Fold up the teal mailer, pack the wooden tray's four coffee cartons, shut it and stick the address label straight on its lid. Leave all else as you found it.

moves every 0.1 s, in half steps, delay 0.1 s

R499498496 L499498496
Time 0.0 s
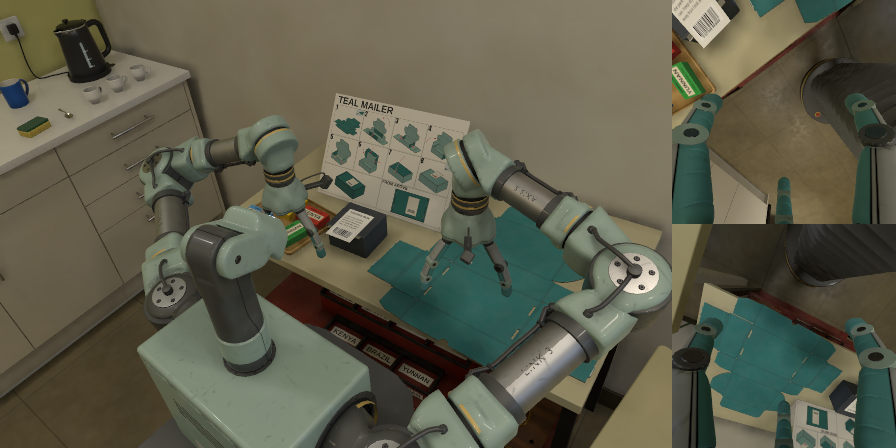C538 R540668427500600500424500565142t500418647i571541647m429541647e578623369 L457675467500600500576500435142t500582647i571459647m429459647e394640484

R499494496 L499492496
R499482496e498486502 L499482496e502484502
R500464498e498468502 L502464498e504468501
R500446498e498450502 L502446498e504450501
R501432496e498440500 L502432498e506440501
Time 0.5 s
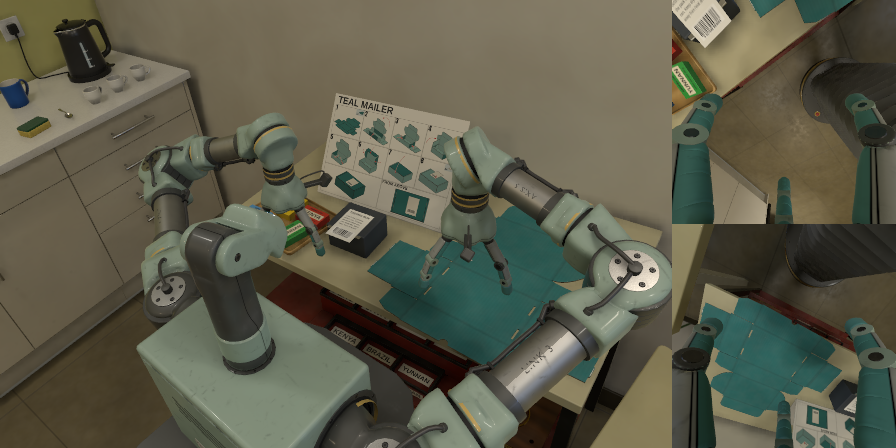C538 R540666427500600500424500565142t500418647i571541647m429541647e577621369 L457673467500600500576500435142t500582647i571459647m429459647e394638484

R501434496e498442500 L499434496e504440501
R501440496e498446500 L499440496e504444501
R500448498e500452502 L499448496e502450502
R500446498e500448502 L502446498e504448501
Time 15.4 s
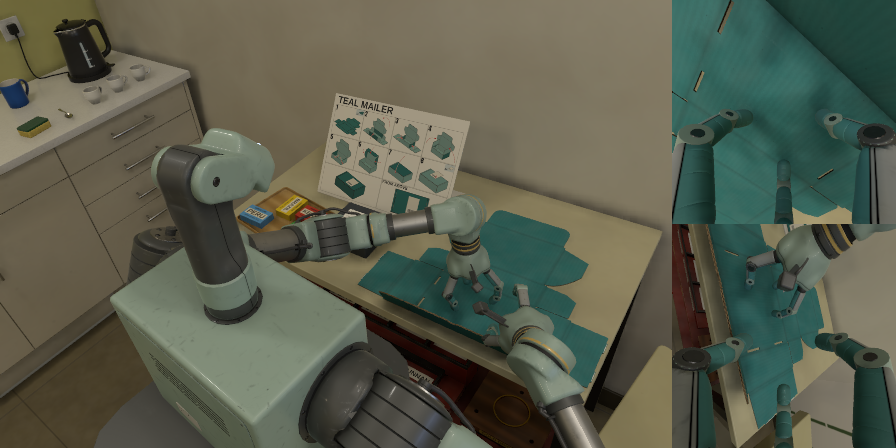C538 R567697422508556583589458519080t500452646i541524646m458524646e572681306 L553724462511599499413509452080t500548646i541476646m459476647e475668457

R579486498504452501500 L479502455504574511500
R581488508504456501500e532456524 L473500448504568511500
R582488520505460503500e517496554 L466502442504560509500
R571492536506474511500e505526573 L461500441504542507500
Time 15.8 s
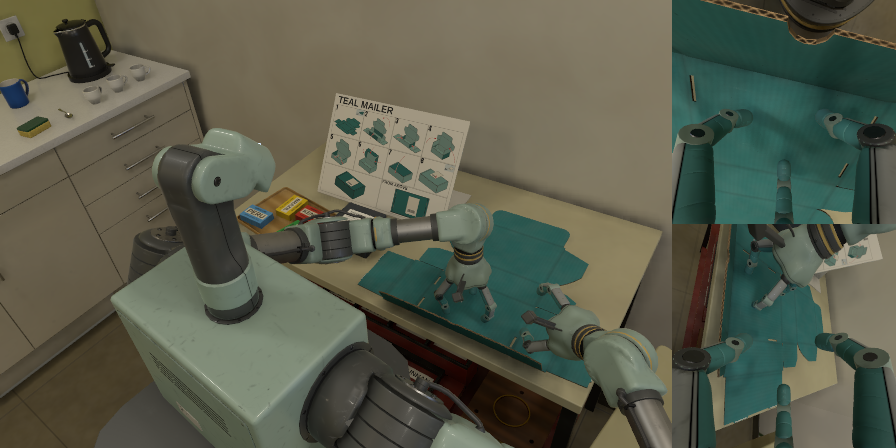C538 R580696421485554582580458542080t500452646i541524646m458524646e581665302 L549725455503600498400503494080t500548647i541476646m459476647e476669455

R562496553509490523500 L457500441
R558504566510510541500 L455496442
R564512571512522557500 L455498442
R568518572513530571500 L458498445
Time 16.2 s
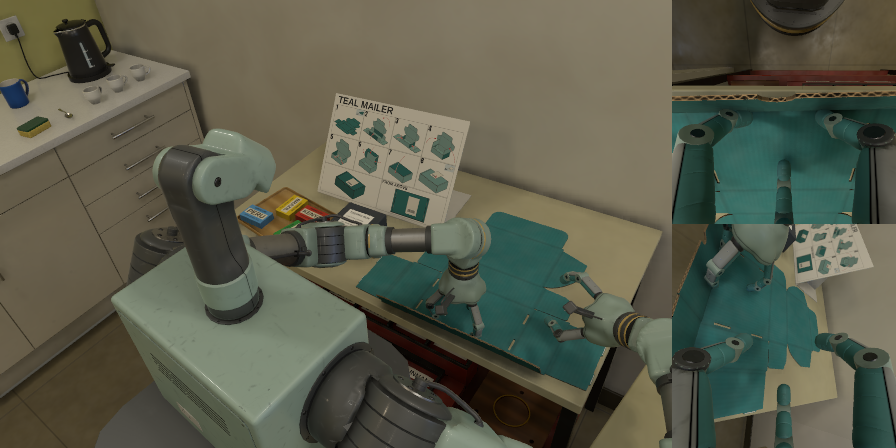C538 R592695428471548583580465548080t500452646i541524646m458524646e582669314 L543725445500600500401500512080t500548646i541476646m459476647e473672456

R569524569514534579500 L461498449
R566526564515536581500 L467498458
R561528559514536579500 L473498467502500500500i501501500
R551526549512532569500e468526601 L481500479511500492500
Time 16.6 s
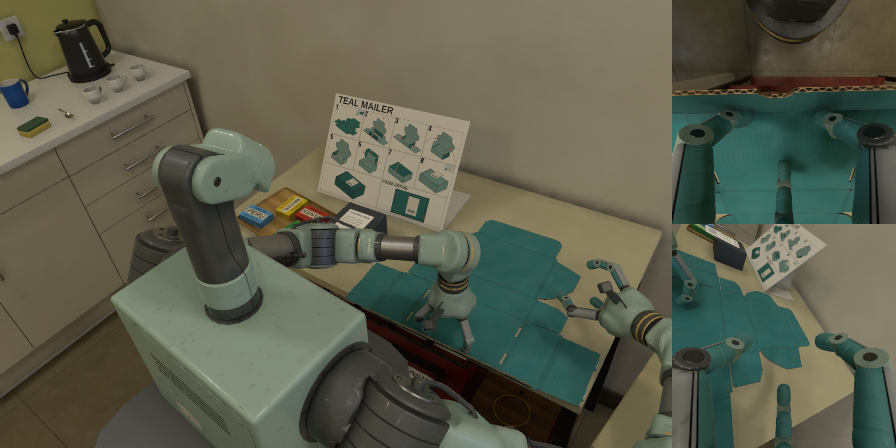C538 R604698440470528591595500531080t500452646i541524646m458524646e578676330 L537725437500600500401500512079t500548646i541476646m459476647e470674458

R539520539510526557500e470520590 L487502488523500483500
R521512524505516536500e477510566 L493506495534500475500i501500501
Re488504539 L495508495541500469500
L497506496541500471500i501500501
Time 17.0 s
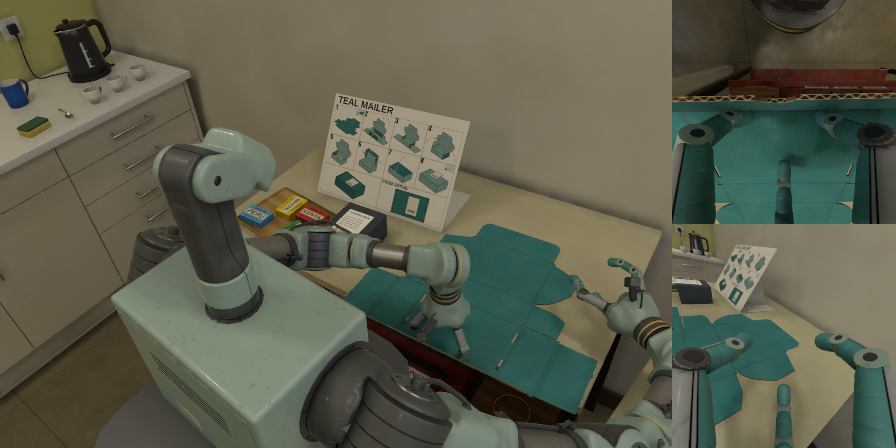C538 R612702447477513596593532518080t500452646i541524646m458524646e574680344 L535726435507599510401506513080t500548647i541476646m459476647e467676458

L497506496536500474500i501500500
R498498498 L498504498523500483500
Li500498500
L498500502
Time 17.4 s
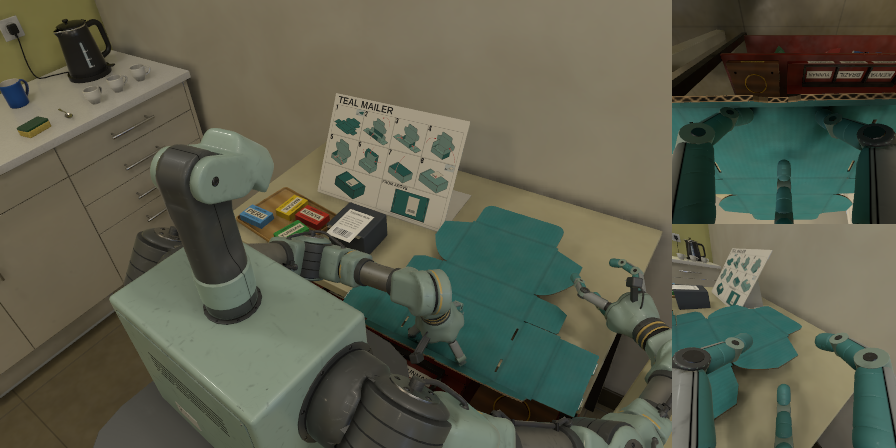C538 R612702447478512597592534517080t500452646i541524646m458524646e573680345 L535727434522593529403519515080t500548647i543478647m459476647e464681456

hold
Li499497500
hold
Li499497500
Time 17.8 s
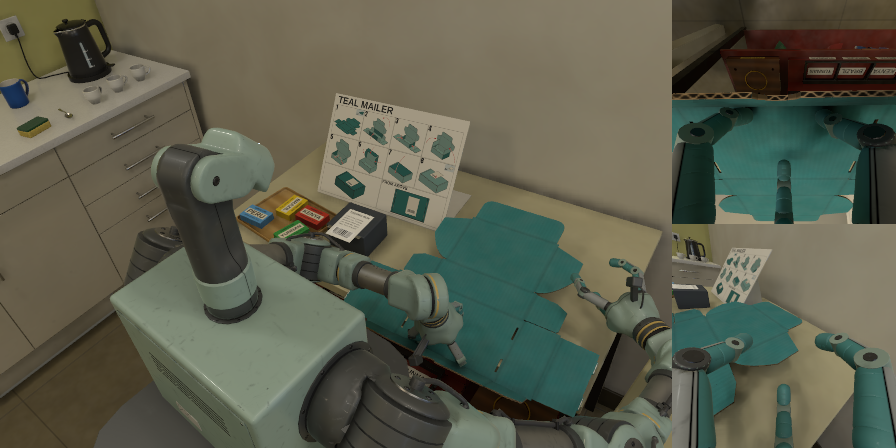C538 R613702448478512597593534517080t500452646i541524646m458524646e573680345 L535727434524592530403520516080t500548647i543477646m459476647e464681456

R495504503
R481540528498506500500
R465576560496512499500
R445572589496512499500
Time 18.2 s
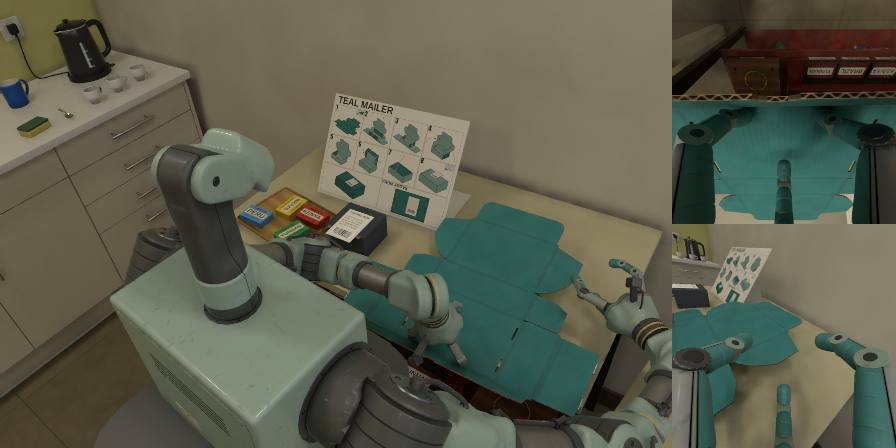C538 R612705450479513597593534516080t500452646i541524646m458524646e571682349 L535727434524592530403520516080t500548646i542476646m459476647e464681456

R435540599 Li500499501
R435502591
R444486575
R463476547
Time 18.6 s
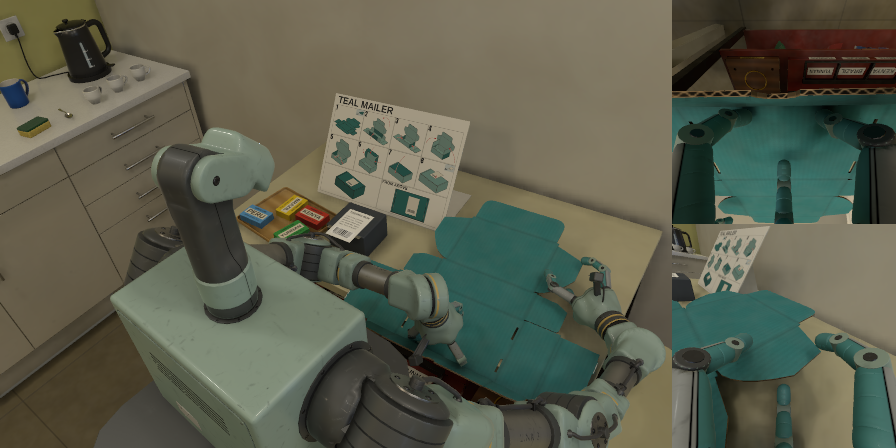C538 R604713464483514598593534511080t500452646i541524646m458524646e565683358 L535727434524592530403520516080t500548646i542475647m459476647e464681456

R480470522 L498498502498500502500i499499500
R493474504 L504488509486502513500
L511478516473506526500
L519470525462512534500i499500500
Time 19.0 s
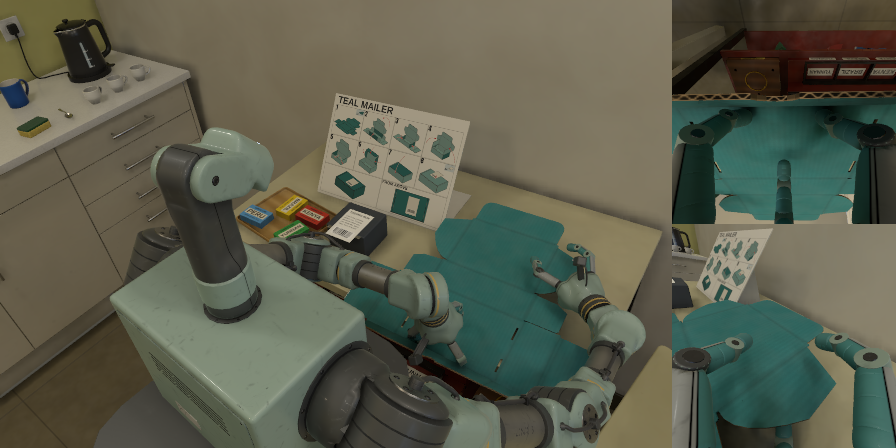C538 R599710470484514598594534511080t500452646i541524646m458524646e564684360 L535727434523593528403519516080t500548647i542475647m459476647e464680456

R496494499 L520468529460520535500i500501500
R496494499 L508476541467538529500
L496484552478556521500i500501500e502484512
Rm501500500 L482492559486568513500e486500511
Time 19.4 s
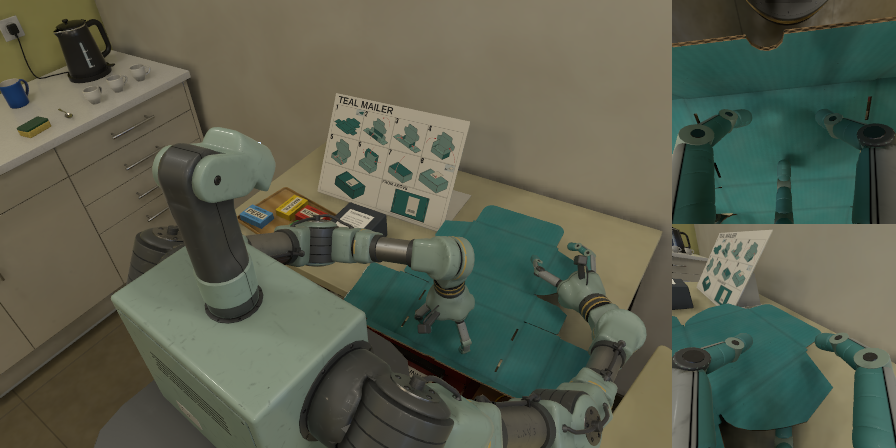C538 R600709470484514598593534511080t500452646i541524646m458524646e564684359 L538723439505600507403503524080t500548647i542475647m459476647e469672459

L477498556491566508500
L481510539495548503500
L488522521
L495534505
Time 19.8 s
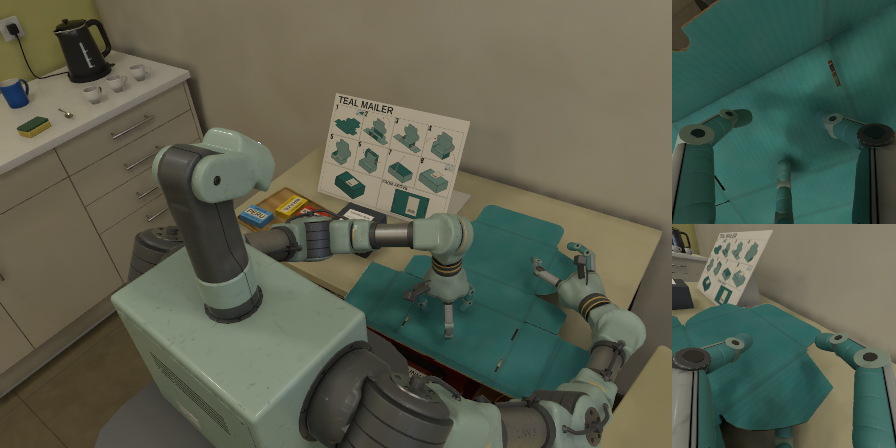C538 R599709470484514598593534511080t500452646i541524646m458524646e564684359 L535723448500600500417500556080t500548647i542475647m459476647e467672461

R491490494501496496500 L496534501502502500500
R464468475509476476500 L498526498
R431444451519452451500m503499500e521498463
R403434428528432429500m504498500e527496452
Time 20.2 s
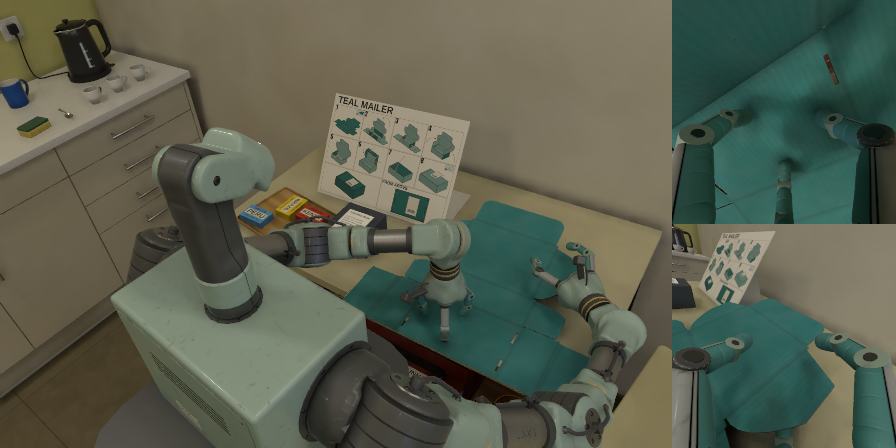C538 R598708469481514597594531514082t500452646i541524646m456526646e565684358 L535728448501600500420501560080t500548647i542476647m458476646e465675460

R390446412534424415500m504496500
R393478406541426404500m504494500
R403510408546434399500
R419534417547446402500m504493500 Lm500498500
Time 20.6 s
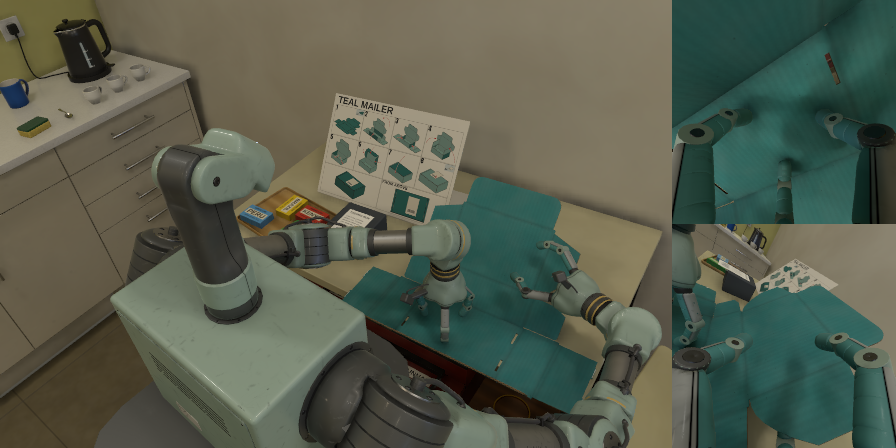C538 R582700456451514586584483551082t500452646i541524646m457528647e568685348 L535728448501600500420501560080t500548646i542476646m458477646e465675460

R436542427545456411500m504493500
R449548441536460417500m504493500 Lm500499501
R460552453528460419500m504493500 L496508499
R468554466521462422500m504493500 Li498500500m499499501
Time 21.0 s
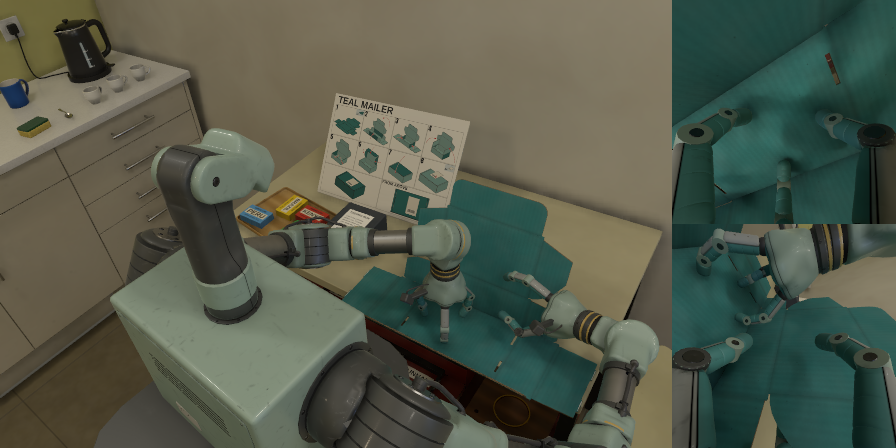C538 R570706443438524575545433559081t500452646i541524646m458526647e566690340 L535728448500600499420501560080t500548646i543476646m459476646e466675460

R476554474516464431500
R482548483511476453500m505494500
R488542492 Li497499500
R493536497 Li497499501
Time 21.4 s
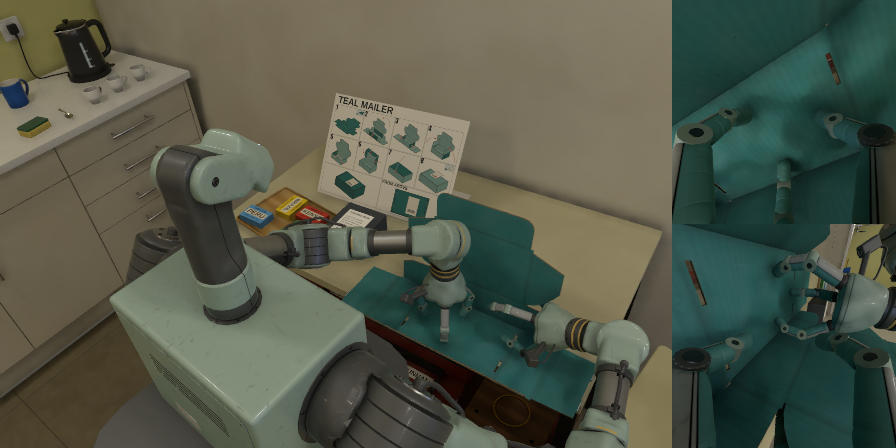C538 R566716438438542566502416555081t500452646i541524646m456523647e565691339 L535728448501600500420501560080t500548646i543476646m459476646e466675460

R496530499m507495499 L494504501
R498522498 L491480504i497499501
Rt500495501m507495499 L486454509498496500500i497499501m498498501
Rt500491501m507494499 L470438523488486492500i499500500m499500501
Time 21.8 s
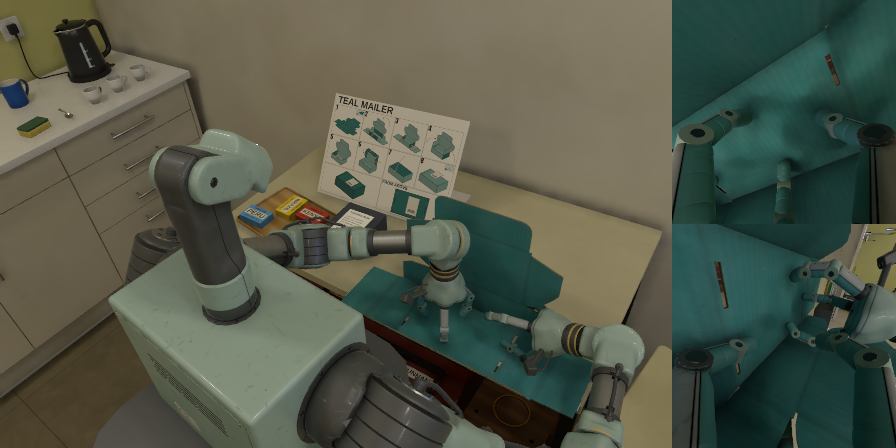C538 R565720437438543565498416554077t500459645i541524646m457525647e564692339 L535727448500600499420501560080t500548646i541475647m458475647e465675460

R496512501t500489502m507493499 L450442535474472483500i501501500m501501500
Rt500487502m507493499 L420456557452450467500e352528553
Rt500485502 L398466572431432453500m501501499e297558538
Rt500484502m507492499 L381472586418418441500e261576509
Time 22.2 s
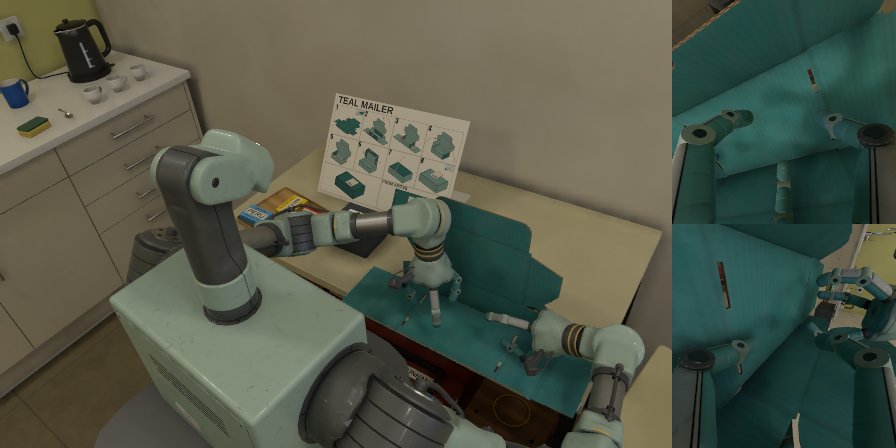C538 R565720437438544565498416554076t500460646i541524646m458525647e564692339 L529719453509599488413514548080t500548646i541476647m458475647e454673468

Rt500482501 L377476589414412438500e258576474
Rt500481501 L388480582423418442500e290566451
Rt500480501 L410482568435430452500
Rt500480501m508494499 L441488543459454468500
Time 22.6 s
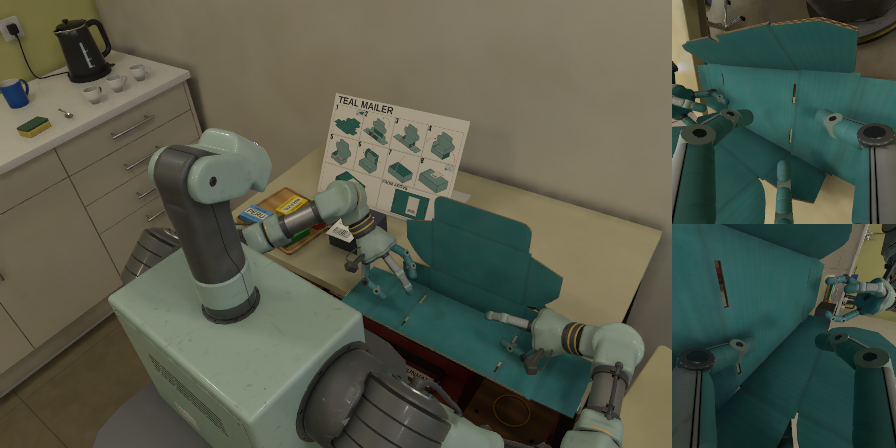C538 R565719438438544565498416555076t500458646i541524646m458524647e564692339 L511714466551576460415552490080t500548646i541476647m458476646e416685467

Rt500479501 L472494522
Rt500478500
Rt500477500
Rt500476500
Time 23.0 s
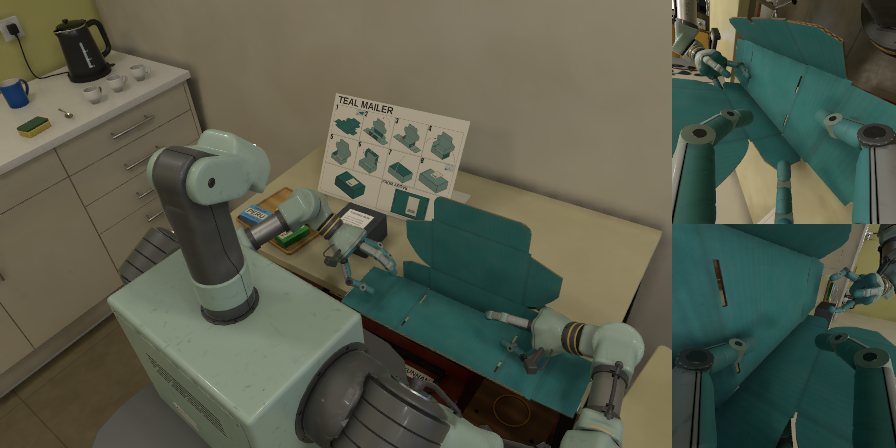C538 R565719438438544565498416555077t500457646i541524646m458523647e564692340 L504712472569560460428559463080t500548646i541476647m458476646e403689462

Rt500475500m508496499
Rt500475500
Rt500474499
Rt500473499m507497499 L503500495
hold
Rt500473499m507498499
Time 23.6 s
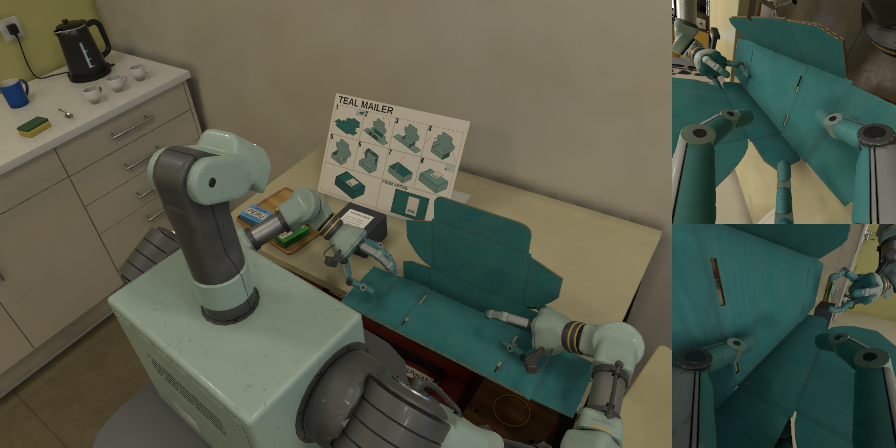C538 R565719438438544565498416555077t500455646i541524646m458522647e564692340 L504712472569560460428559463080t500548646i541476647m458476646e403689462

Rm507499499
Rt500472499
hold
Rm507500499
L511500524
L533502569
Rt500471498m507501499 L555512579
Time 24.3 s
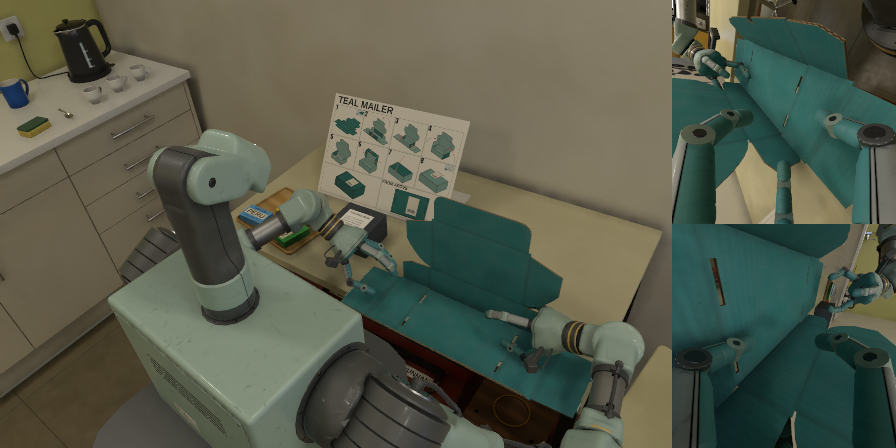C538 R565719438438544565498416555077t500455646i541524646m459522647e564692340 L505713472569560460428558463080t500548646i541476647m458476646e403689462

L572526540500502500500
L553532479498504500500
Rm506501499 L509522437497510496500
L473508420495518495500e472524473
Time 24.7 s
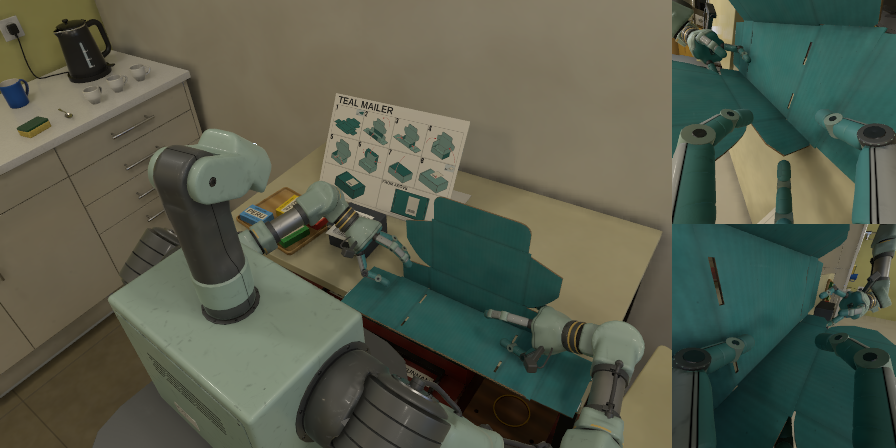C538 R565719438438544565498416555077t500455646i541524646m460523646e565692340 L514716480569560458427558464080t500548646i541476647m458476646e416688465

Rt500471498m505501499 L462498416492524491500
L482496414488526492500
L509496414486528493500m502501500
Rm504500500 L541496420484516491500m503501500
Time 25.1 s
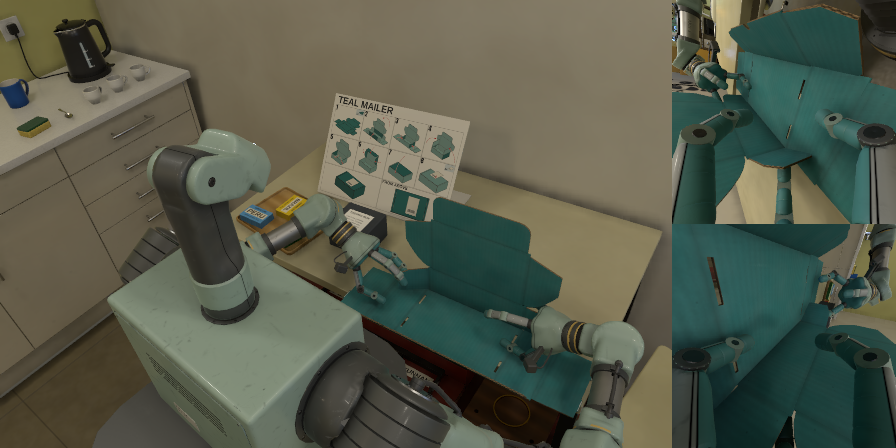C538 R565719438438544565498416555078t500454646i541524646m460524646e564691340 L510717467566556449426560470081t500548646i541476647m456475646e411692461

L567496429482498491500
Rm503499500 L591494445476472493500m504501500
L603494464470446492500e542558426
R497522495 L601492485469434490500e536562417
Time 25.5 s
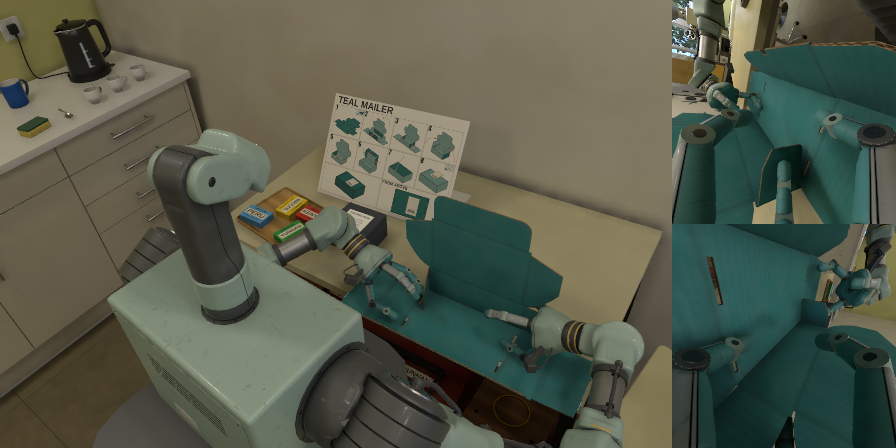C538 R565719438438544565498416555079t500454646i541524646m459525646e564691340 L519717454567547442428560465080t500548646i541476647m458476646e417696456

Rm504499500 L586492503471436490500e532554420
Rt500472499m504498500 L560494512480454492500e525536444
L533496512489474496500
Lm499499500
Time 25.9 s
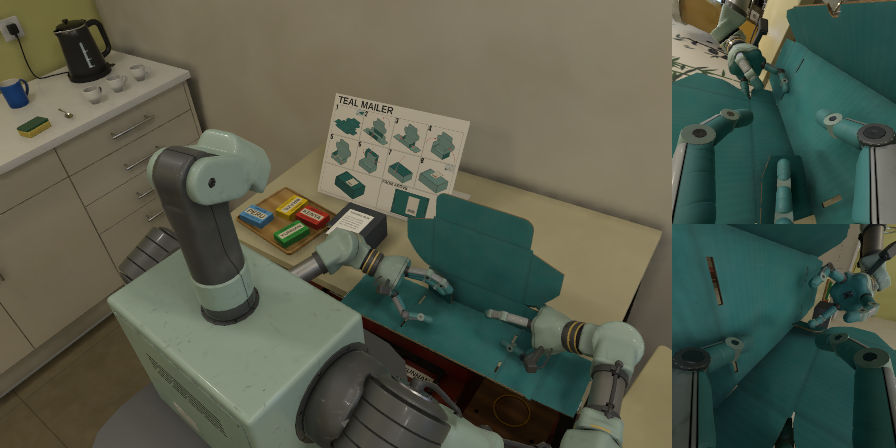C538 R565719438438544565498416554080t500454646i541524646m457525647e564691340 L535715454586534463449554433078t500548646i541476647m460477646e423706443

L504498501
Rm508497499 Lm498498501
Rt500493501i496498500m506497500 Lm497497501
Rt500503500i491495499m510495499
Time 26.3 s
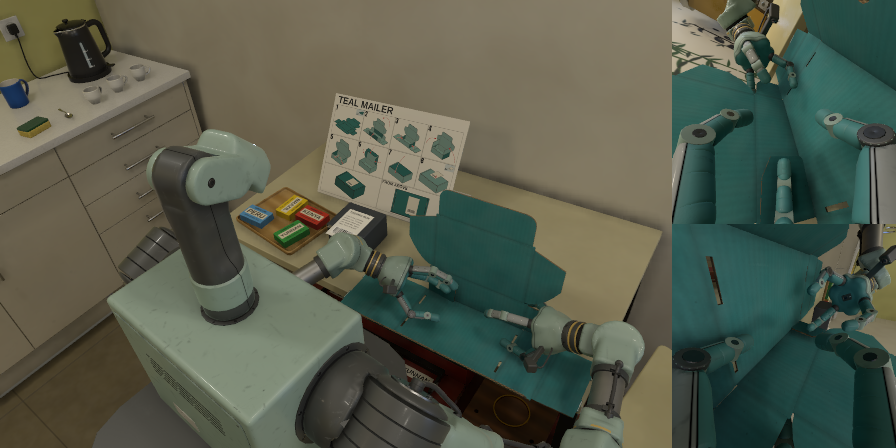C538 R565718438438544565498416555081t500454646i541524646m455526647e564691340 L536715454587534465452553431078t500548646i541476647m461478647e423706442

Rt500507499i487492498m514491498 Lm497497500
Rt500501500i493496499m511491499 Lm497497500
Rt500496501i500500501m507492499
Rt500494501i505503501m503494500 L476500495506516501500
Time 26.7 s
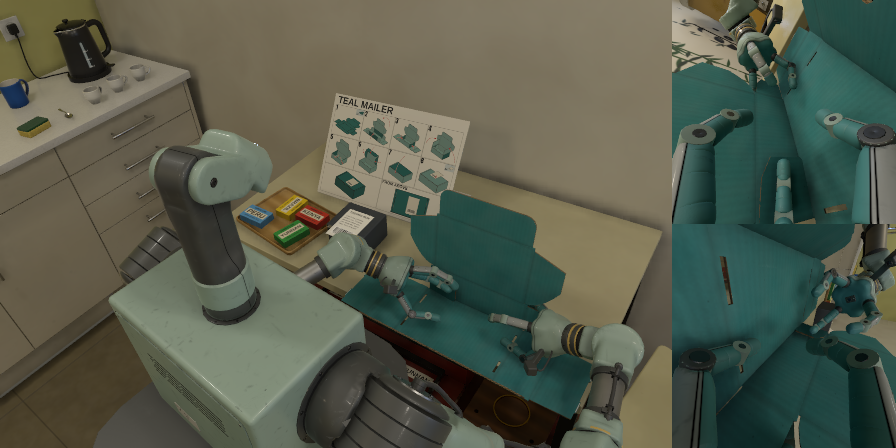C538 R566720438438544565498416554067t500462645i531518645m458529646e564692340 L536715454587534465452553431079t500548647i541476647m459476647e423706442

Rt500493501i506503501m502495500 L440502488520544506500m497498499
Rt500492501i505503500m502495500 L399504496531566510500
Rm502496500 L370504521539576512500
Rt500491501i503502500m502496500 L362496543538564504500
